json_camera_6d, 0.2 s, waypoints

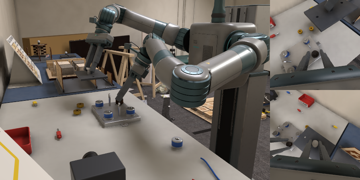R -204 -95 1074, -30 95 -13, -79 -17 59, 29. L -64 25 1014, -53 80 28, 7 -29 96, 45. Base. Camera 371, -1 -96 -29
{"right": {"position": [-0.204, -0.095, 1.074], "rotation": [-0.534, -0.278, -0.799, -0.792, -0.167, 0.588], "gripper": 0.029}, "left": {"position": [-0.064, 0.025, 1.014], "rotation": [-0.843, -0.529, -0.096, 0.072, -0.286, 0.955], "gripper": 0.045}, "base": [0.000, 0.000, 0.000]}

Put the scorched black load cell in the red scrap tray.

{"right": {"position": [-0.204, -0.097, 1.074], "rotation": [-0.533, -0.280, -0.798, -0.792, -0.168, 0.588], "gripper": 0.000}, "left": {"position": [-0.064, 0.038, 1.018], "rotation": [-0.843, -0.530, -0.096, 0.071, -0.286, 0.955], "gripper": 0.045}, "base": [0.000, 0.000, 0.000]}
